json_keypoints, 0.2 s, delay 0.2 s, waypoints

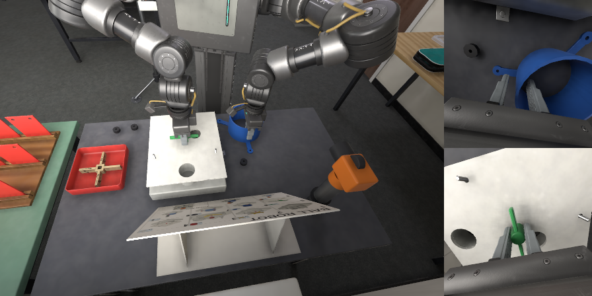R 498 0 116, 0 0 -100, -95 -31 0, 23. L 379 219 62, 0 0 -100, -97 -24 -1, 34. Base. Camera 906 170 667, -58 -5 -81, -16 99 5
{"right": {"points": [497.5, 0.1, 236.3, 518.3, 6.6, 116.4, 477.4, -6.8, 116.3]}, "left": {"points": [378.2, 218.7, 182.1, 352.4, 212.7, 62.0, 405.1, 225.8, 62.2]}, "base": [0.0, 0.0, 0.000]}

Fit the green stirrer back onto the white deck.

{"right": {"points": [499.3, 0.6, 237.4, 509.3, 3.1, 117.4, 490.2, -2.9, 117.4]}, "left": {"points": [379.5, 218.0, 183.2, 353.6, 212.1, 63.1, 406.2, 225.1, 63.4]}, "base": [0.1, 0.0, -0.001]}
